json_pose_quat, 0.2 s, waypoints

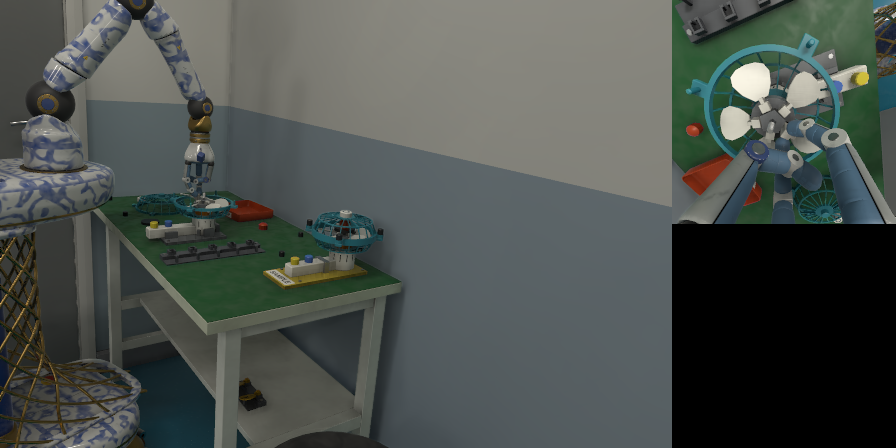R 400 -174 135, -4 -5 -100, -35 93 -3, 20, tips 0 27 101, 12 5 146, -12 5 146. Base. Camera -667 -1376 509, 81 53 -27, 57 -82 9
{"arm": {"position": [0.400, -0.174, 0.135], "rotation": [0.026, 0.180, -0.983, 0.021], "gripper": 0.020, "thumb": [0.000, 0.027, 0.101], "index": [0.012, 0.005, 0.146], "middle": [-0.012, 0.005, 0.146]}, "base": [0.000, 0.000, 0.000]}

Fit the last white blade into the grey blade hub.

{"arm": {"position": [0.401, -0.175, 0.131], "gripper": 0.005, "index": [0.007, 0.005, 0.145], "middle": [-0.006, 0.004, 0.144]}}
